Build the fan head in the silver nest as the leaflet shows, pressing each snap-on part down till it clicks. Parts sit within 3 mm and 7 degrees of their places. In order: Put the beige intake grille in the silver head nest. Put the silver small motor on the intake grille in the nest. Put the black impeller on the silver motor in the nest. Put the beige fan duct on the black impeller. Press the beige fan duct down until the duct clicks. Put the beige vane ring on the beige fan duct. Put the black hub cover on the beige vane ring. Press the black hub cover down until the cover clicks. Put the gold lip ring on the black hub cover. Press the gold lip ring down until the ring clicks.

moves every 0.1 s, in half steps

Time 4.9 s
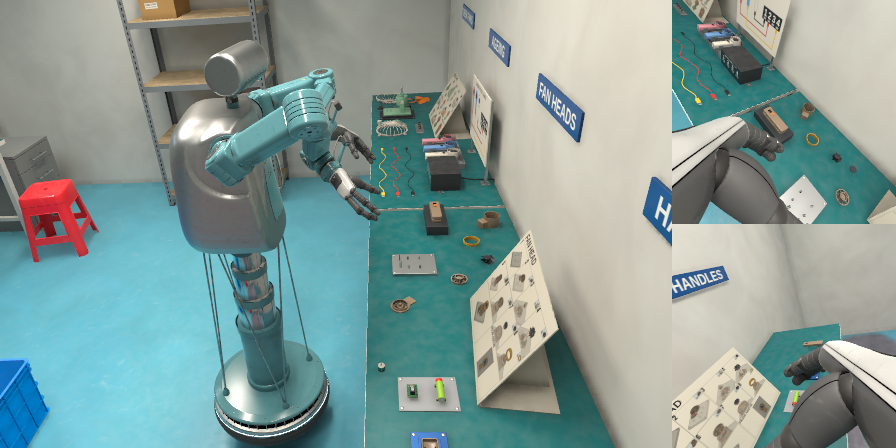C530 R512663564584555495489507401096t515488623i521606624m504606625e472592540 L508665647552557437454457422096t515512623i521394624m504394625e475623727

hold
Lm500502500
Li498500500m500519499
Li496500500m500544485
Li495500500m501555462
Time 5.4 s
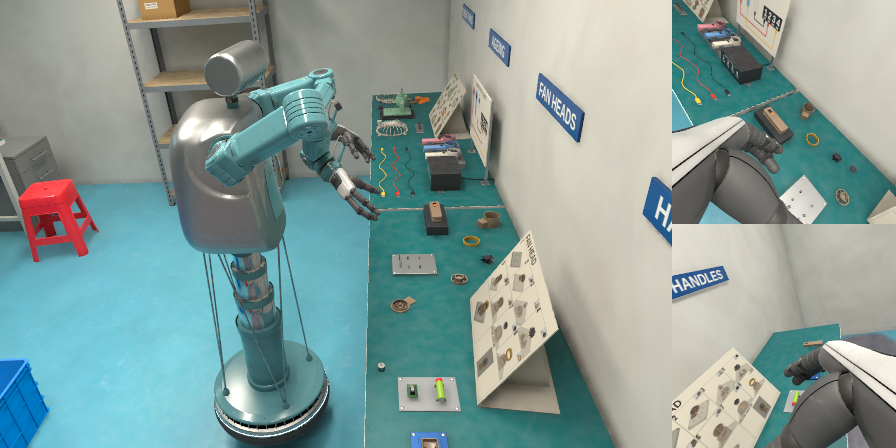C530 R512663564584555495489507401096t515488623i521606624m504606625e472592540 L508665647552557437454457422086t515512623i518395624m504428617e475623727

Lm502541456
Li498500500m502518469
Lm501504487
Lm500501494
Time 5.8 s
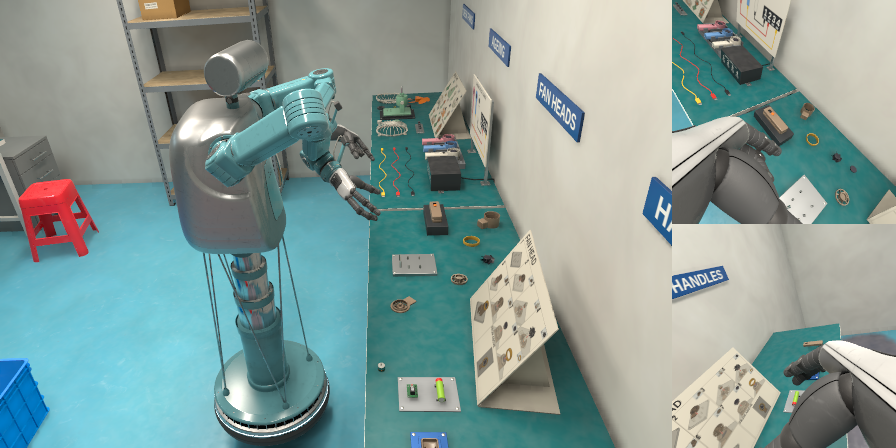C530 R512663564584555495489507401096t515488623i521606624m504606625e472592540 L508665647552558437454457422072t515512623i516395624m506456579e475623727

Lm500500495
L498502499499500502500
L495506496496500505500
L487514490492500512500
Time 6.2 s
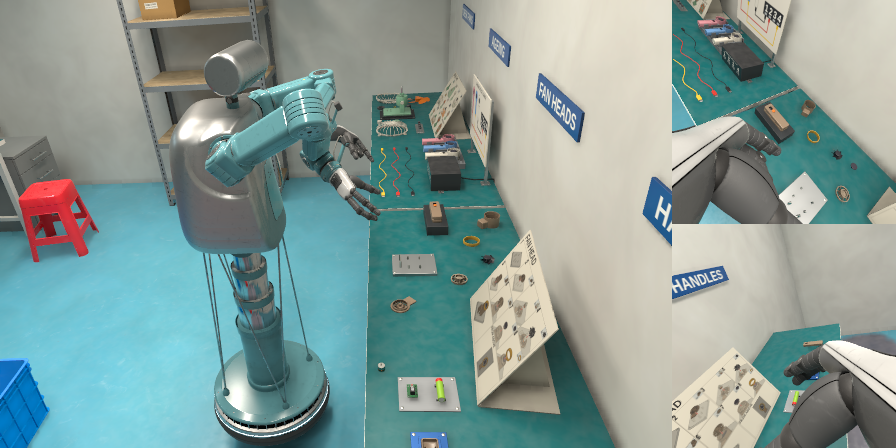C530 R512663564584555495489507401096t515488623i521606624m504606625e472592540 L507666647551558436455454423072t515512623i516395624m506456574e475624727

L477524483486502520500
L467532476479502530500
L455536468471500539500
L445534461465500548500
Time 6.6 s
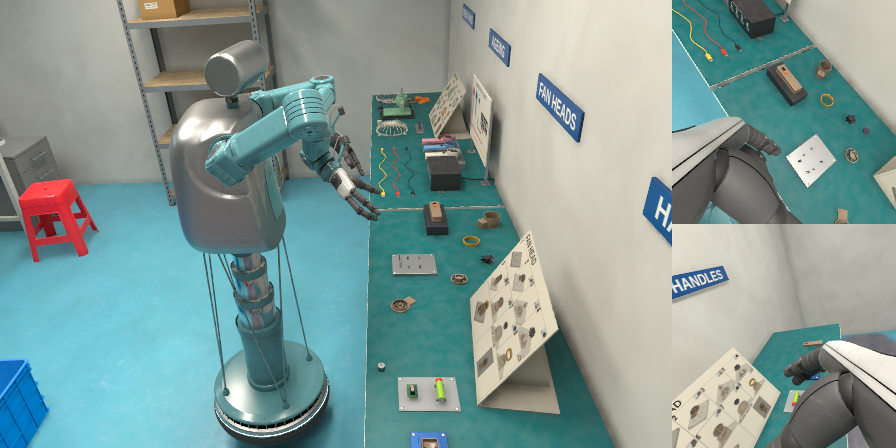C530 R512663564584555495489507401096t515488623i521606624m504606625e472592540 L498673640537556426468433433072t515512623i516395624m506456574e475629728

L434530456460498554500
L423522451454496562500
L417508446449492571500
L418490444444488578500
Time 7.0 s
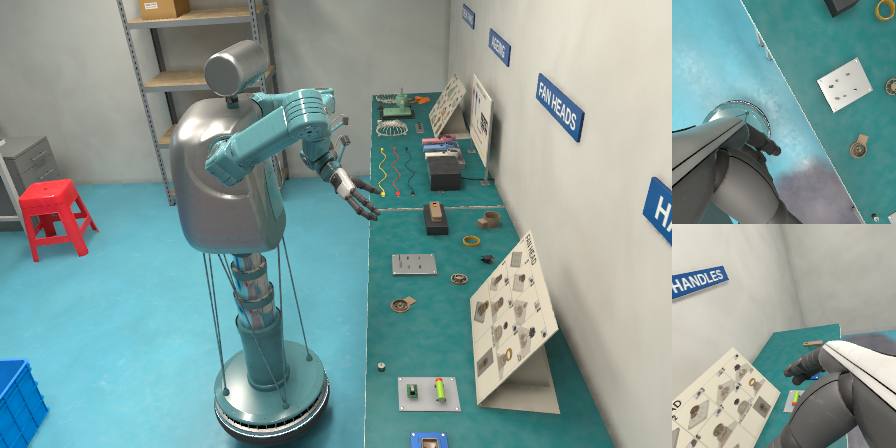C530 R512663564584555495489507401096t515488623i521606624m504606625e472592540 L482675629517540410509408461072t515512623i516394624m506456574e473640731

L423468447439484584500e472576518
L433444454436480592500
L453424463433474597500
L480408476433468603500
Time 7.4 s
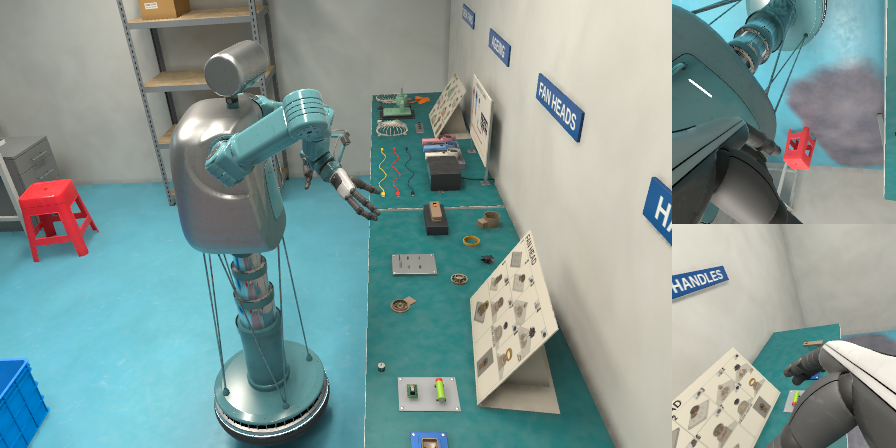C530 R512663564584555495489507401096t515488623i521606624m504606625e472592540 L470664620516511402563422502072t515512623i516394624m506456574e467655735

L510400493433464608500
L543402516433460612500
L575414539434456615500
L601436562435454618500
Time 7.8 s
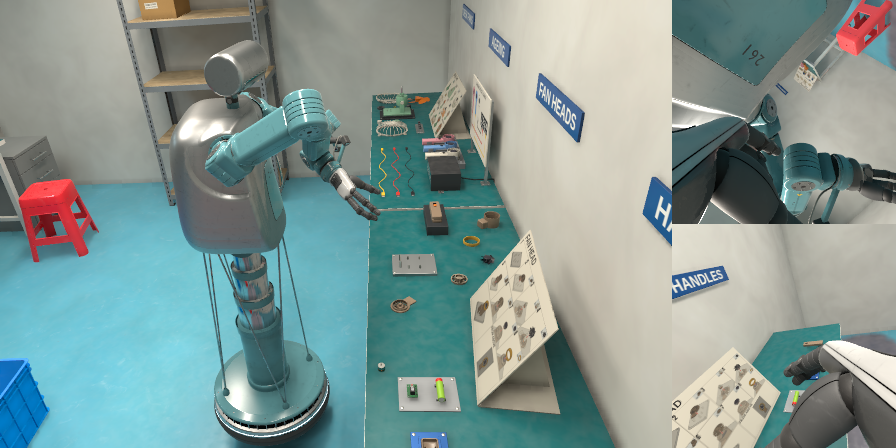C530 R512663564584555495489507401096t515488623i521606624m504606625e472592540 L481641625550490414586513549072t515512623i516394624m506456574e454669739

L620468584439452617500
L627504602443452619500
L625538617446452618500
L613574627447452614500
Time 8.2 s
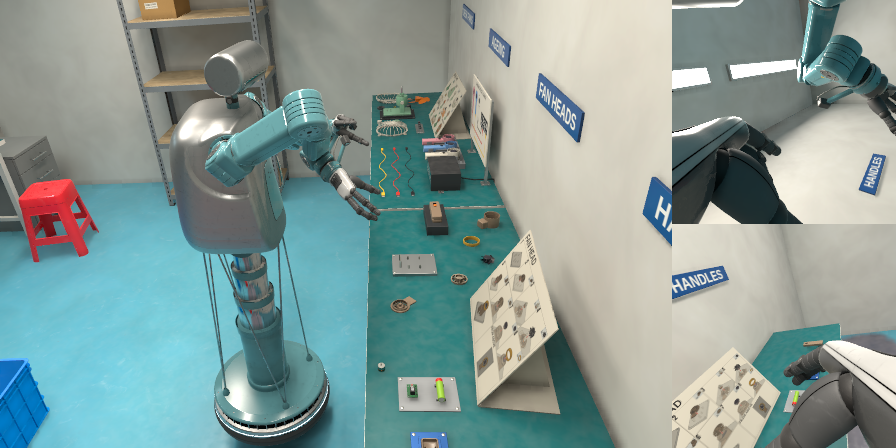C530 R512663564584555495489507401096t515488623i521606624m504606625e472592540 L508645648575517436521585548072t515512623i516394624m506456574e438678743

L592604630451452612500e418522515
L567624628456454610500e421516514
L539638621460456605500
L511644611464460598500e429502511
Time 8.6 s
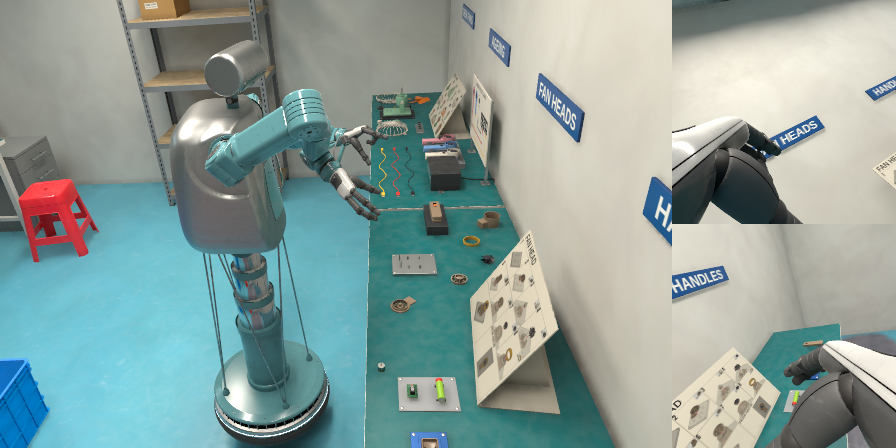C530 R512663564584555495489507401096t515488623i521606624m504606625e472592540 L519669671567552447450584518072t515512623i516394624m506456574e422681747

L485640599466462592500e433498511
L467630586471466586500e440494510
L451616572475470579500e449490510
L444600560476474571500e455488508
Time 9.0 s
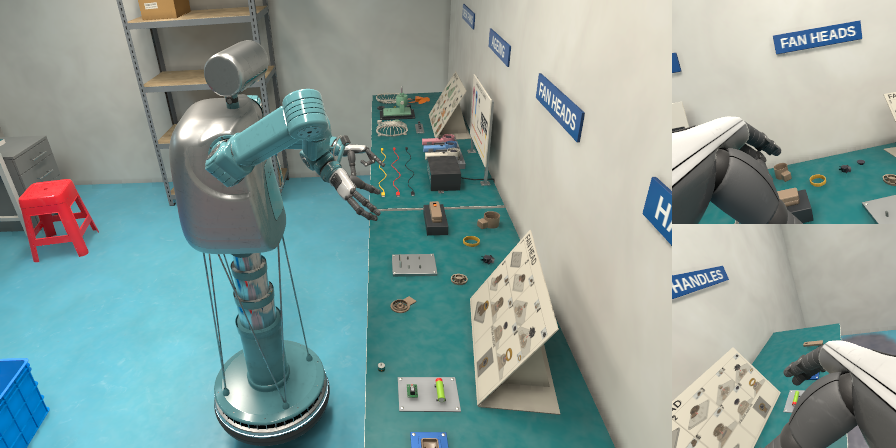C530 R512663564584555495489507401096t515488623i521606624m504606625e472592540 L511699691536575445407532483072t515512623i516394624m506456574e409679750

L441586548480476563500e462488507
L441568537484480554500e470486508
L445552528488486545500e474486508
L455540521490490535500e482490505
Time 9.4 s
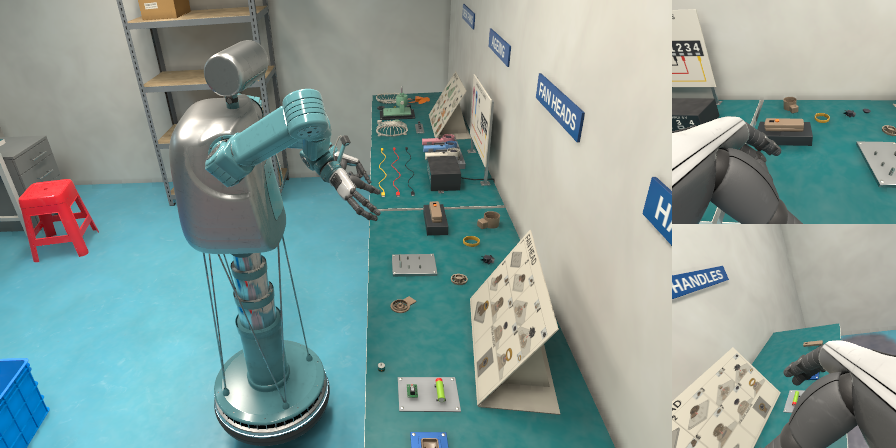C530 R512663564584555495489507401096t515488623i521606624m504606625e472592540 L498713698515578439405494469072t515512623i516394624m506456574e402676751

L466528515493492525500e487492505
L478518510496494518500e492494503
L488508503
hold
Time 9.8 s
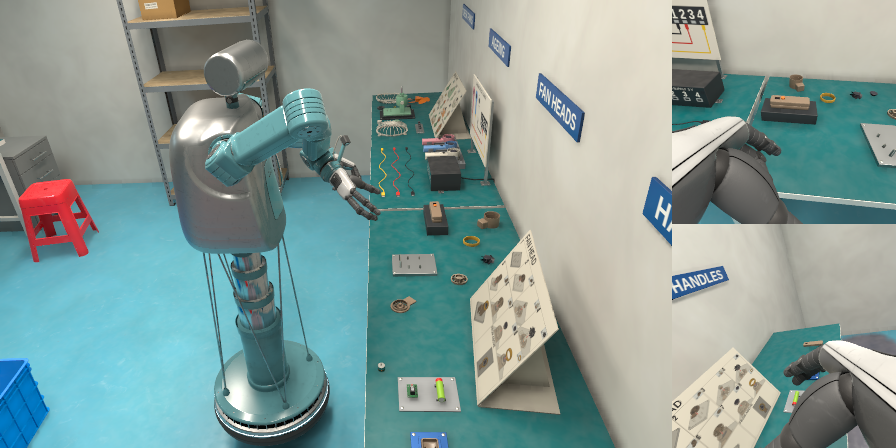C530 R512663564584554495489507401096t515488623i521606624m504606625e472592541 L494716700509577437408483466072t515512623i516394624m506456574e399675752

L500500500500500500500
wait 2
B501498498
B503492489
B507482476
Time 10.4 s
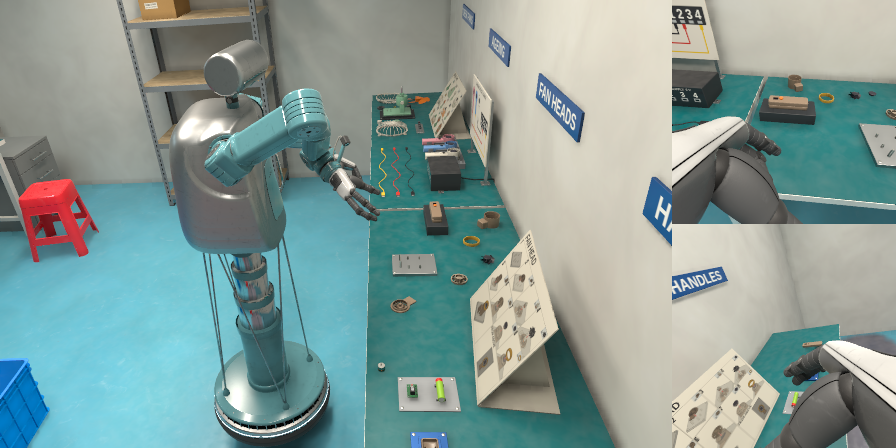C530 R511663562584554493488506401096t515488623i521606624m504606625e471592538 L495716698508577437407483467072t515512623i516394624m506456574e402675750

B511472463
B513462451
B515455442
B517449434
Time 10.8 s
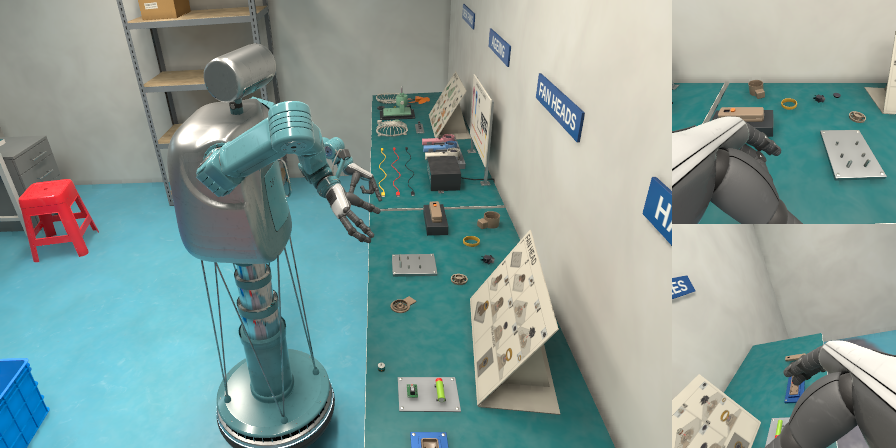C530 R507663531582555482474507404096t515488623i521606624m504606625e464592514 L510716669499577436403483481072t515512623i516394624m506456574e424675734

B519445429
B519443426
B518443426
B518445428
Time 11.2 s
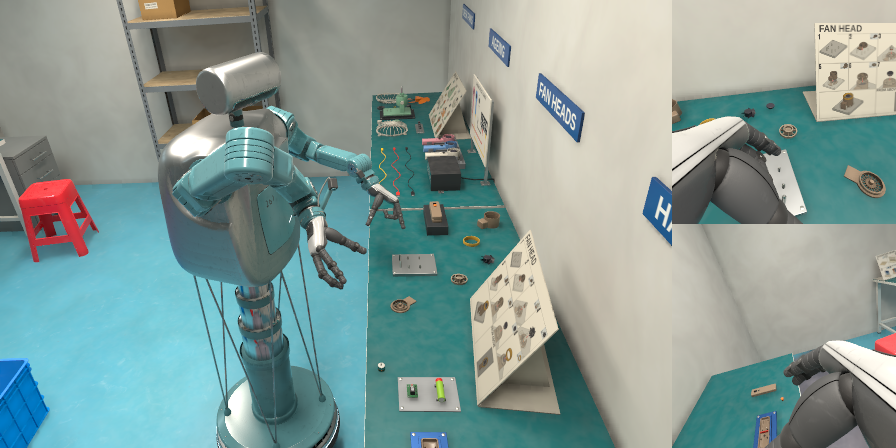C530 R491663485576555464454507412096t515488623i521606624m504606625e444592478 L524717619485577438402483503072t515512623i516394624m506456574e455675702

B517449433
B516454440
B513461449
B511470460
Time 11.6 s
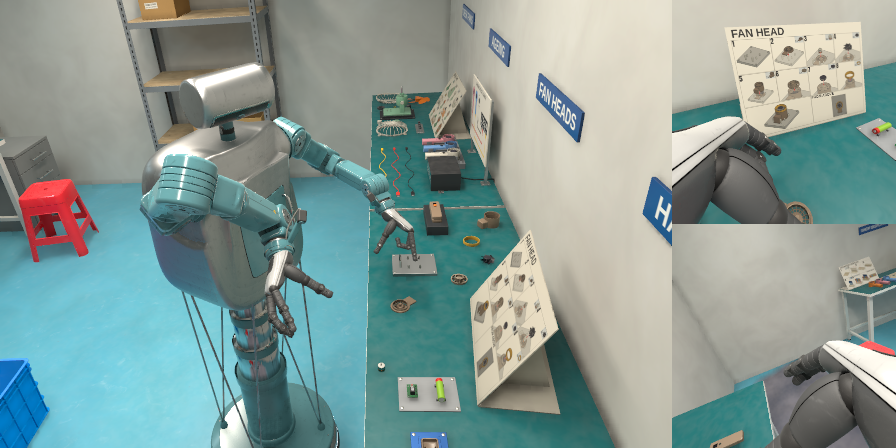C530 R469663451568555451438507422096t515488623i521606624m504606625e423592453 L527716575474577442404483521072t515512623i516394624m506456574e474675670

B508479472
B504489485
hold
hold
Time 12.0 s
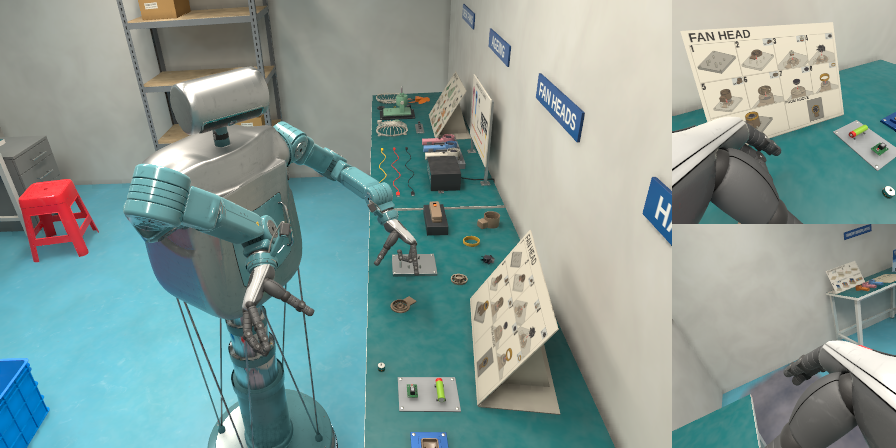C530 R461663441565555447434507425096t515488623i521606624m504606625e415592446 L526716563471577444405483526072t515512623i516394624m506456574e479675660

hold
hold
hold
hold
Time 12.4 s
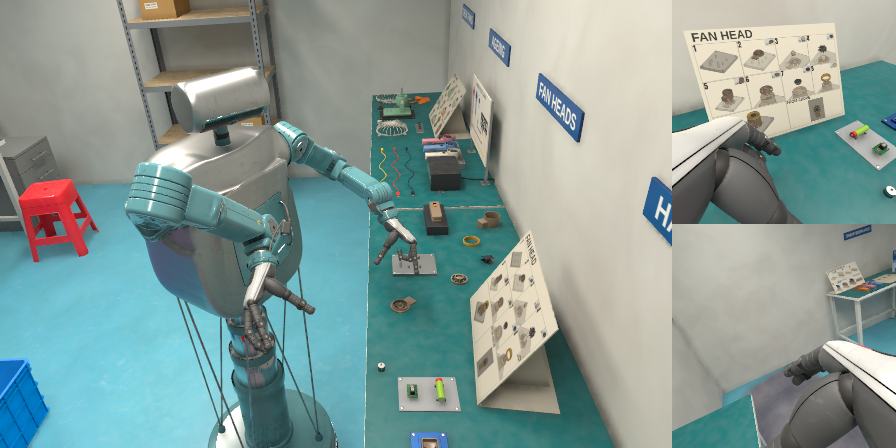C530 R462663442565555447434507425096t515488623i521606624m504606625e416592446 L526716564471577443405483526072t515512623i516394624m506456574e479675660

hold
L514504504501502498500t500497501i500502501
L531510510501506498500t500492501i500508501
L551520519502512496500t500489501i500511501
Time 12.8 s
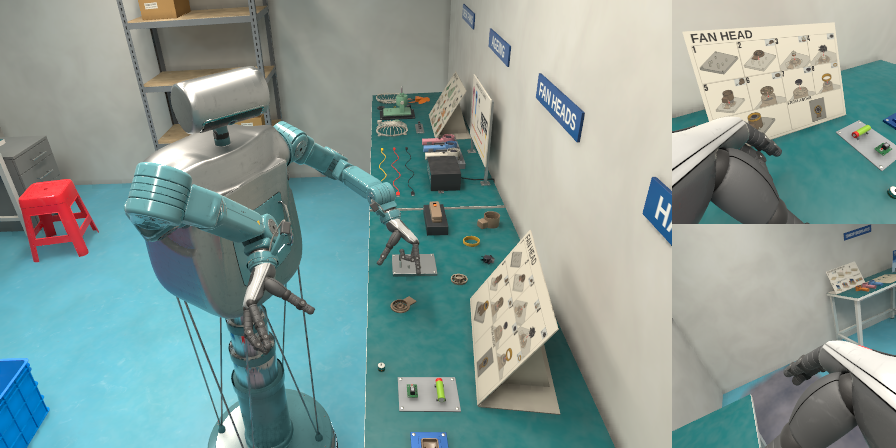C530 R461663442565555447434507425096t515488623i521606624m504606625e416592446 L529717564470578444405483528067t515509624i516398625m506456574e481674660

L564528527501518494500t500489500i500512500
L573538538502522490500t500490497i500513491
L571548546503526488500t500489492i500514485
L555560552501530487500t500487483i500510484e514514480
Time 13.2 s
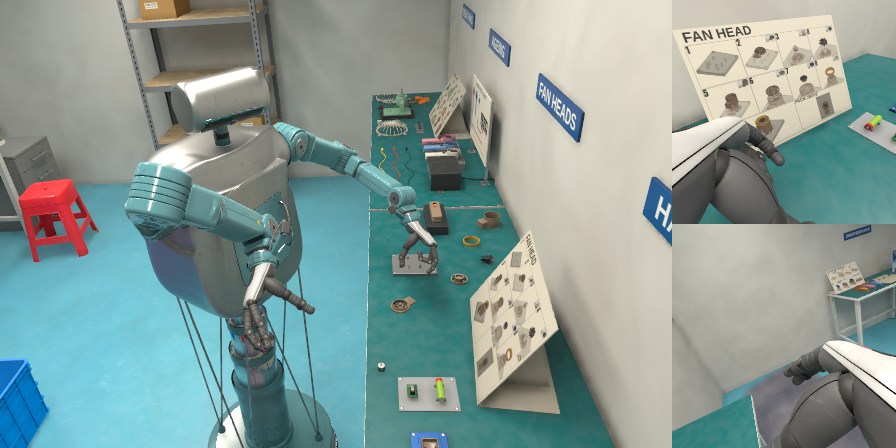C530 R462663442565555447434507425096t515488623i521606624m504606625e416592446 L543725572466580451410488542042t516494622i516417617m506456574e489669659

L536568556501532487500t501485493i500504502m500500499e497534477
L506574558502530486500t499500497i500500498m500501500
L485574557500530485500t500500496i500500498
L466570550501526487500t500493497i501510494m500500499
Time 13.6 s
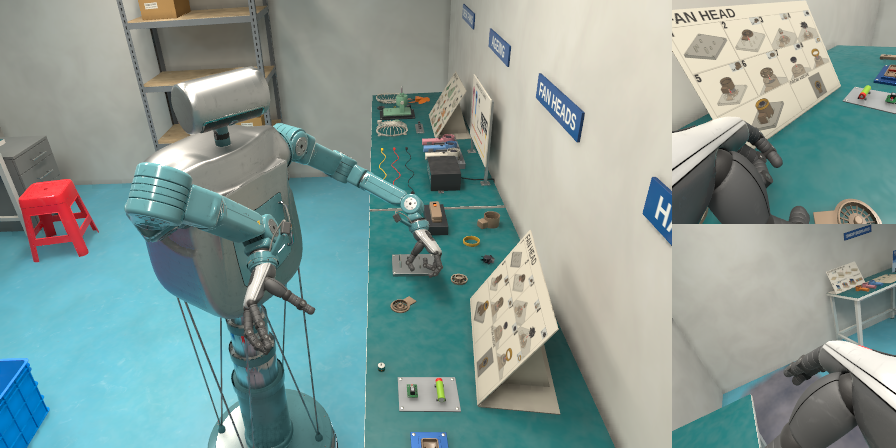C530 R462663442565555447434507425096t515488623i521606624m504606625e415592446 L545741584464584459421496561032t516486613i516422611m506457574e486676655

L460560543500522491500t500502498i500499497m500499500
L466544531501516494500t500500501i500501500
L476528520500510496500t500504497i500495499m500500501
L490512508i500498499
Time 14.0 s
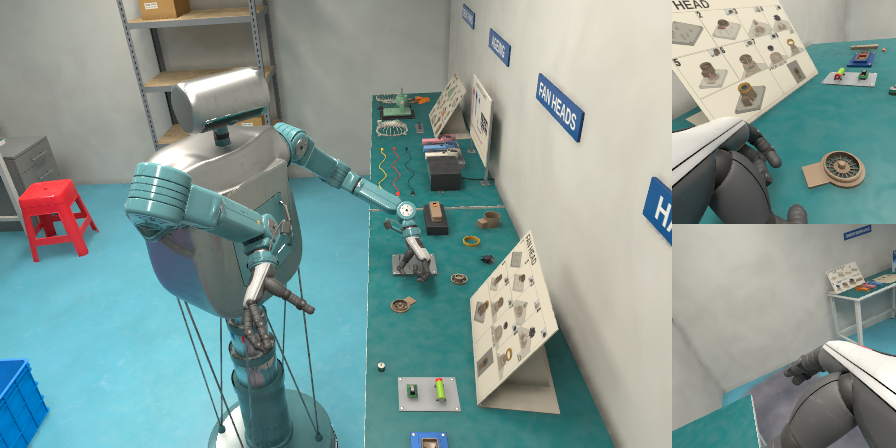C530 R461663442565555447434507425096t515488623i521606624m504606625e415592446 L539750591464585462428500569030t516484611i516423609m506456574e481680654

hold
L500500500t500500499
hold
L499500497
L493504486502498501500
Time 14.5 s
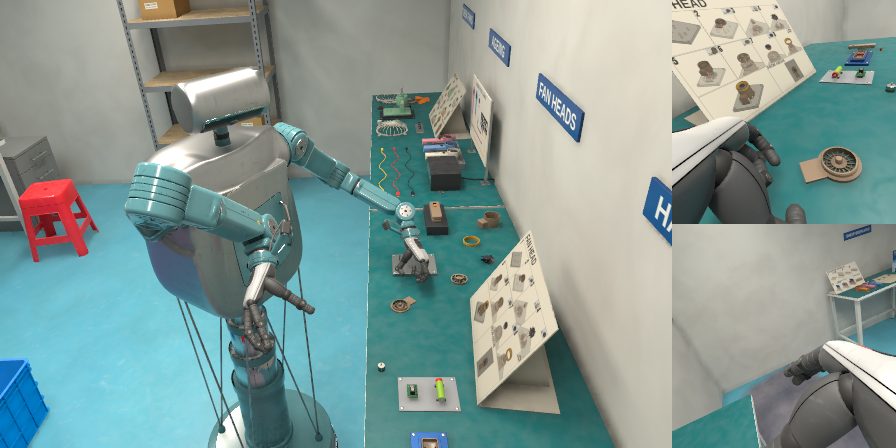C530 R462663442565555447434507425096t515488623i521606624m504606625e415592446 L538751592464586463429500570031t516485607i516422608m506456574e481681654

L487508472
L481512460500496500500
L479514451500494500500
L476514447500494500500
